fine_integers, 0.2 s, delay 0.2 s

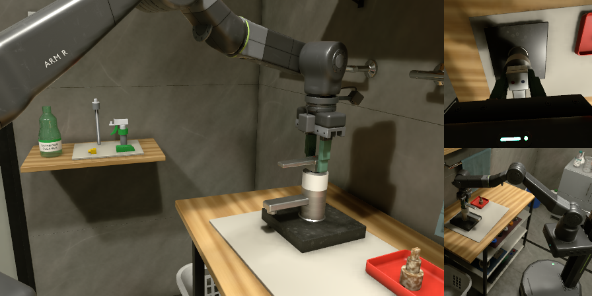R 714 -322 166, 1 0 -100, -61 -79 -1, 34. Camera -60 -506 410, 85 46 -26, 48 -88 1
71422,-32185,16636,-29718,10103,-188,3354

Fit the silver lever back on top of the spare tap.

71291,-32115,14946,-29712,10100,-92,0
